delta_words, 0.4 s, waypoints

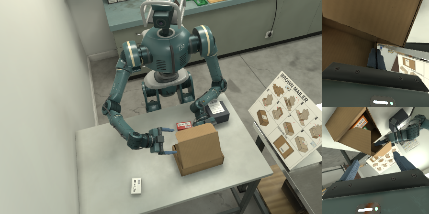R -22 1061 683, 81 52 27, -7 -38 92, 99. L 195 1172 748, 36 37 -86, 90 10 43, 2. Base. Camera 1284, -6 76 65, 100 8 0

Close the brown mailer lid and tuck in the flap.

R right 41 down 11 away 10 tipaway 3 ccw 8 tipright 3 close 1 L near 1 tipaway 0 close 2 B500500500
